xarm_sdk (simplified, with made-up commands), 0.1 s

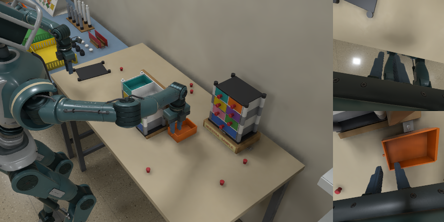R 536 -377 74, 0 0 -100, 100 -1 0, 26. L 324 216 137, 0 0 -100, -1 -100 0, 20. Base. Camera -140 -1168 1088, 46 59 -66, 80 -61 2
right.set_servo_cartesian([535.9, -376.6, 73.6, 179.9, -0.1, 89.2])
right.set_gripper_position(202)
left.set_servo_cartesian([324.1, 216.3, 136.8, -179.8, 0.3, -0.4])
left.set_gripper_position(158)
base.move(0.0, 0.0, 0.0)

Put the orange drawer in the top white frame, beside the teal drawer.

right.set_servo_cartesian([535.3, -377.4, 68.6, 179.9, -0.1, 89.3])
base.move(0.0, -0.2, 0.0)
